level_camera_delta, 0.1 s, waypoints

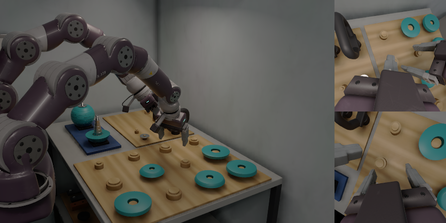R 26 496 1112, 9 91 41, 91 9 -41, 84. L -5 461 1194, 62 78 -6, 4 -10 -99, 0. Base. Camera 579, 0 33 94, 100 -1 0

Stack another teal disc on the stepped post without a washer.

R541503483501497502500 L557508494497493494501 B500499500
